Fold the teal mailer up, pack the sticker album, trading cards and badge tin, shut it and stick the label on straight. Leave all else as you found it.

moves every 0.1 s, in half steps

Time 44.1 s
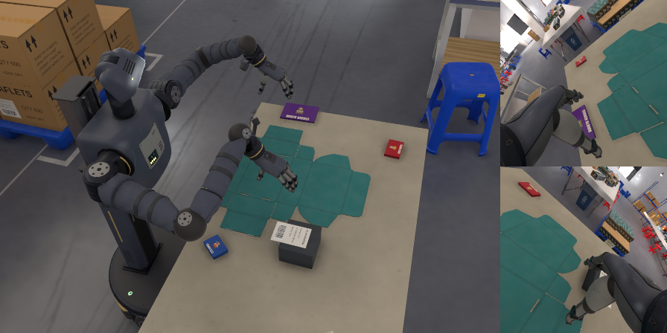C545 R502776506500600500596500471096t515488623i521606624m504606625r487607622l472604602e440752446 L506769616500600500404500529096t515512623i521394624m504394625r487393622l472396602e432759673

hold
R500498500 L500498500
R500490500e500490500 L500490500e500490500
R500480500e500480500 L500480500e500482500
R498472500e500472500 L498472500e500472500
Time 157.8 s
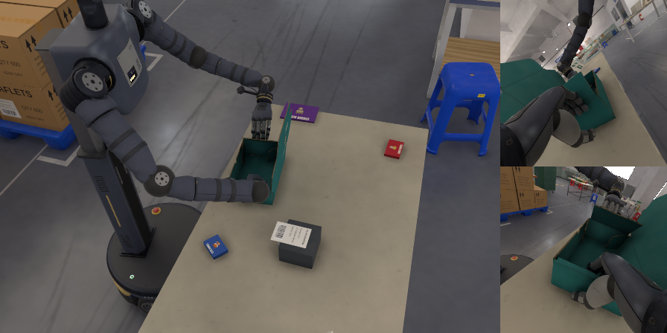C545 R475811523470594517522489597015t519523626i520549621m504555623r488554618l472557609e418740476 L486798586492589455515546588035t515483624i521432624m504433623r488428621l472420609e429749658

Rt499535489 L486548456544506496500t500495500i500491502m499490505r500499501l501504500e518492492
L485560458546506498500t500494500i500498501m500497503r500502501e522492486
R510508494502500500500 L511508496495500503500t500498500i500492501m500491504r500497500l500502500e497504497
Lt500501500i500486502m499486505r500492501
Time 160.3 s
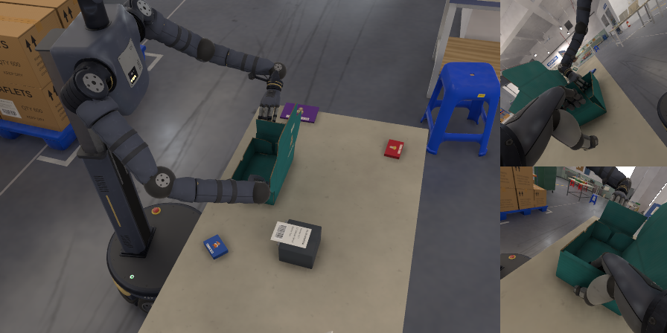C545 R476811523472594518522488597005t519535624i520555623m504555623r488562619l472557609e418739476 L494793601488590458523543587070t515496624i521411625m504411626r488411622l472408608e437742659

R499512506
R498508510501500504500 L500502502
R497506514502496502500 L494502507500498500500m500500499
R495506513502492502500 L486500515500496500500
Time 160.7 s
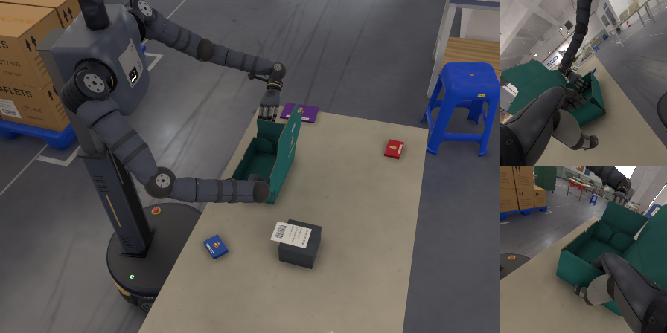C545 R476811523472594518521488597005t519536624i520555623m504555623r488562619l472557609e418740476 L494793601488590458523543587070t515496624i521411625m504411626r488411622l472408608e436742660

R492504517502488502500i500491497m500499500 L476500523500494500500
R490504518501484504500r500501501 L472498531500492500500
R490506518499482504500t498520492i500489496 L470498532500490500500
R489506514500482502500i500488496m500498500r500500501l500499500 L470500532500490500500
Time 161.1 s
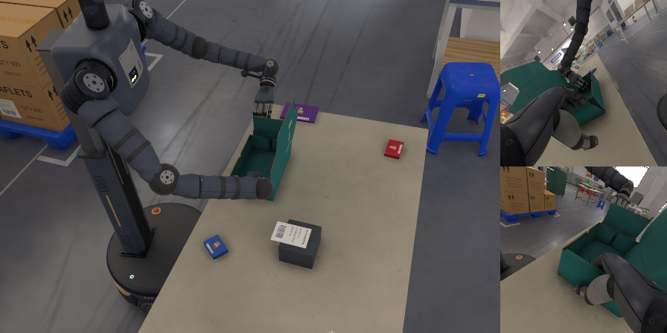C545 R475811526470594516512487598004t519537624i520557624m504555623r488562620l472557609e420739479 L489793606490590458519543588070t515496624i521411625m504411625r488411622l472408608e428743668

R486506515500484502500 L470500532500492500500
R489508512500486502500 L476498525500494502500m500499501
R492516506 L487500511
R495524503
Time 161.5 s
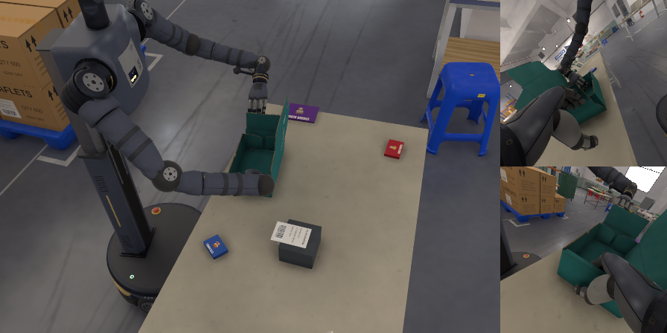C545 R474811529469594513503487599004t519537624i520557624m504555623r488561620l472556609e422739482 L484792612492590457513543589070t515496624i521411625m504411625r488411622l472408608e421743674

R493532503 L502502498500500500500
R493534503497498503500t498521491i500491497l500499500
R494534501
hold
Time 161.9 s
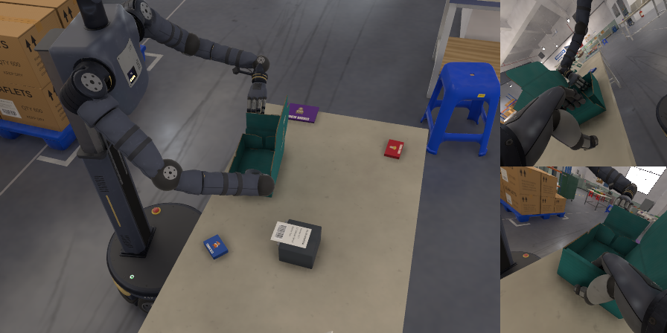C545 R474811529470594514502486599003t520537624i521556624m504554623r488561619l472555609e423739483 L483792612493590457513543589070t515496624i521411625m504411626r488411622l472408608e421743674

hold
hold
hold
R493534503 L506502501
hold
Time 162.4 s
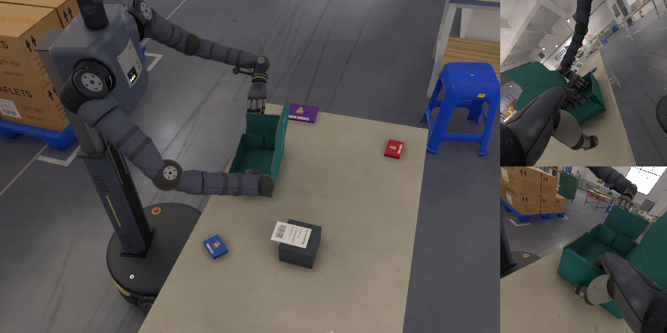C545 R474811529470594514502486599003t520537624i521556624m504554623r488561619l472555609e422739483 L483792612493590457513543589070t515496624i521411625m504410626r488411622l472408608e421743674

Rr499503502 L508502502
hold
L506504501
hold
L508502500t500498500i500502500m500503500r500502500l500502501
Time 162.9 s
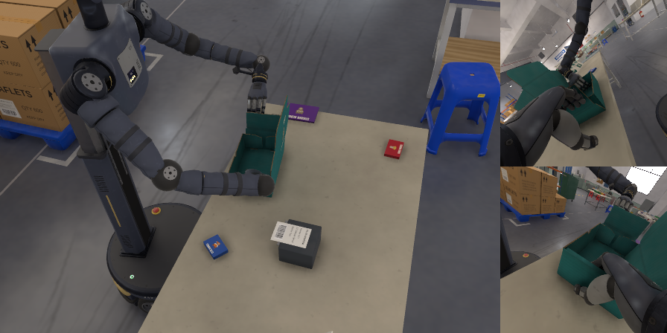C545 R474811529470594514502486599003t520537624i521556624m504554623r488561619l472555609e422739483 L483792612493590457513543589070t515496624i521411625m504411626r488411622l472408608e421743674

L525494489494506501500t500495500i500504500m500501499
L542488477485514503500t501486500i500508500m500503499r500504500l500504501
L536488459483512504500t501476498i499513500m500506499
L518494447485506503500t502471495i499517499m500510499l500502500
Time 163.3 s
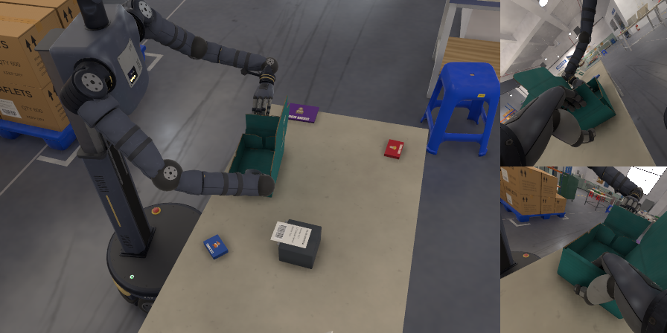C545 R474811529470594514501486599003t520537624i521556624m504554623r488561619l472555609e422739483 L488789606488585449519552583044t516478624i521422625m504416625r488414622l472413610e429743667

L502502445485500505500t499508500i500497500m500501501e508512473
L500508449483500504500
L499516452480500506500m500494501
L497518452480500506500
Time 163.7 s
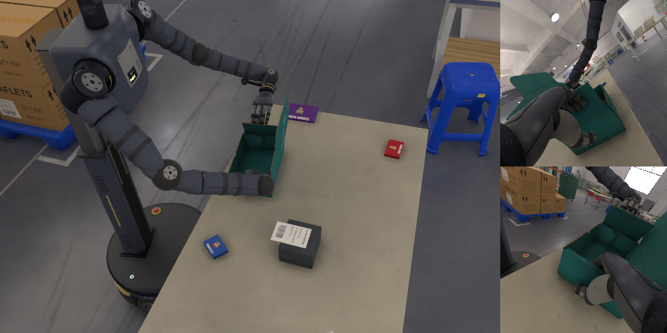C545 R474811529470594514502486599003t520537624i521556624m504554623r488561619l472555609e423739483 L487790595485577438517564575058t515489624i521417625m504416625r488415622l472413609e430746660

L499514469487498503500i500498500m500499500
L503508488i500498500
hold
hold
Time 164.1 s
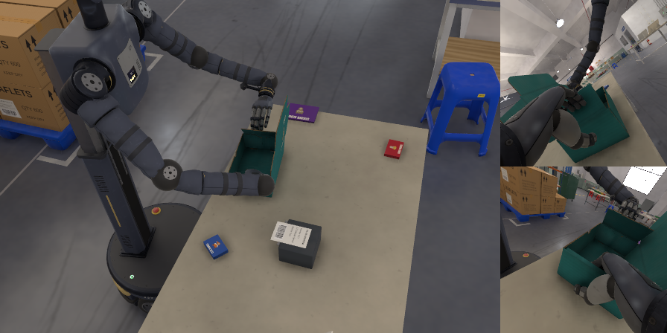C545 R474811529470594514502486599003t520537624i521556624m504554623r488561619l472555609e423739483 L486791592486574435516567573060t515491624i521416625m504415625r488415622l472413609e430748657

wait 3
Lm499500500
Li500499501
hold
hold
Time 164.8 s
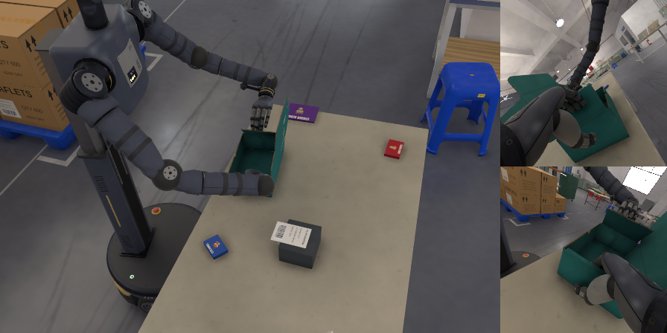C545 R474811529470594514502486599003t520537624i521556624m504554623r488561619l472555609e422739483 L486791592486575435516567573060t515491624i521416626m503415625r488415622l472413609e430748657

Lm501500500
L505506497t500501500i500497500m501499500r500499500l500499500
L504508493
L505510489i500497499
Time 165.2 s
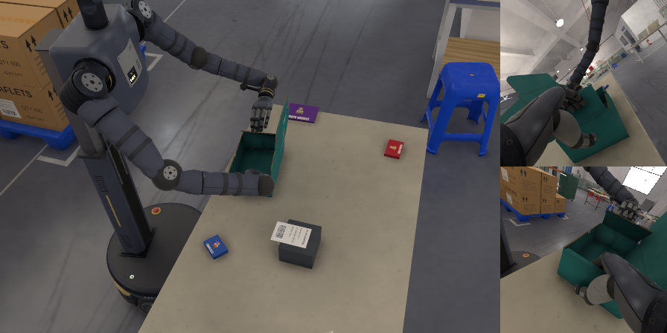C545 R474811529470594514502486599003t520537624i521556624m504554623r488561619l472555609e422739483 L486792591485574435516567573062t515491624i521414626m504415625r488414622l472412609e430748656

L505510487500502502500
L505508489
L505508489500500500500i500501500
L505510489
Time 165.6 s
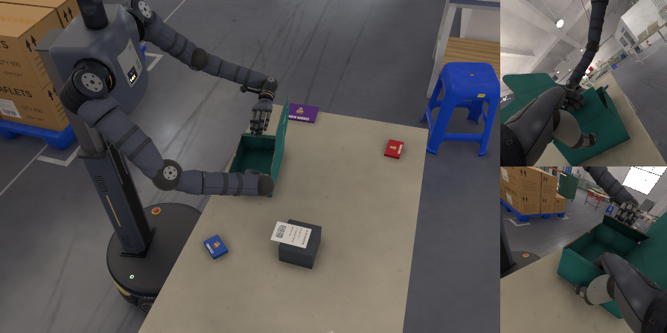C545 R474811529470594514502486599003t520537624i521556624m504554623r488561619l472555609e422739483 L485793589485574435517567572062t515491624i521413625m504416625r488414622l472412609e430749655

L505510489502500500500t500498500i500502500m499500500r500502500l500502500
L505512489504500499500t501491500i500504500m500502500
L505512489506500499500t501485499i500507500m500504500
L503512488506500499500t501483498i500509500m500505500
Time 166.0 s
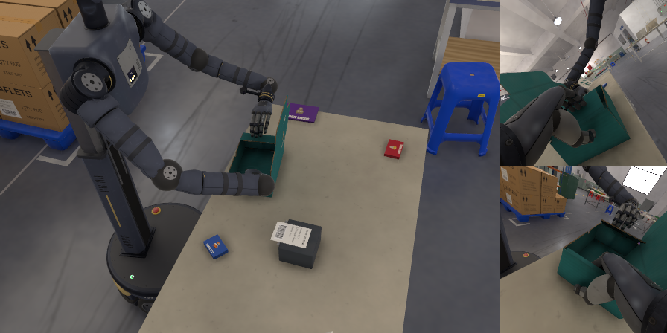C545 R474811529470594514502486599003t520537624i521556624m504554623r488561619l472555609e423739483 L485794587486576437517565574048t515481624i521419625m504418625r488416622l472414609e430749654

L502512490506500499500t500506500i500499500m500499501
L504514491508500500500t499507501i500501500m500501501r500504500l500503500
L504514491508500500500t499510501m500501501
L504514491511500498500t500502500r500504500l500503500
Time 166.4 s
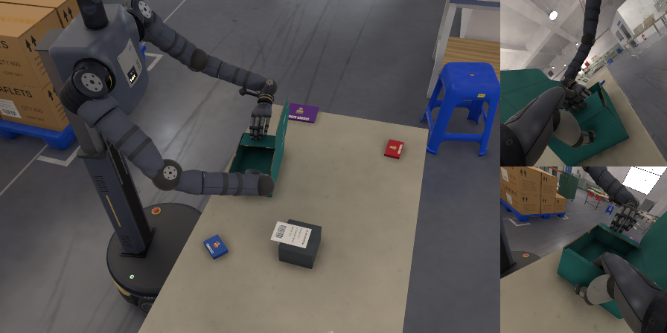C545 R474811529470594514502486599003t520537624i521556624m504554623r488561619l472555609e423739483 L485796585487579441518561577051t515486624i521421625m504420625r488419622l472417609e430750654

L503516495513500499500m499502501
L503516495513500499500t500499500l500501500
L505516495515500497500
L505514495515500497500m500501500
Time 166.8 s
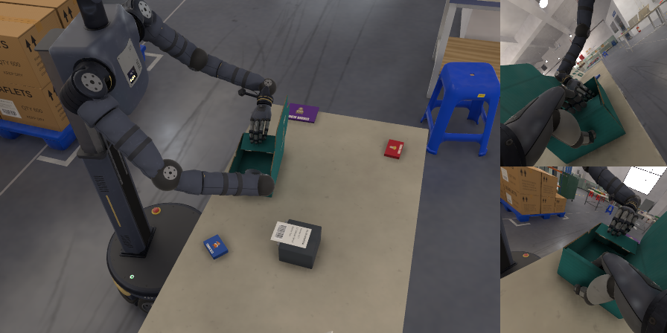C545 R474811529470594514502486599003t520537624i521556624m504554623r488561619l472555609e423739483 L485798584488585449519552583050t515486624i521421625m503421626r488420622l472418609e429749655

L505514497515500497500
L505516497515500497500
L507516497515500497500
L507514497513500499500m501500499
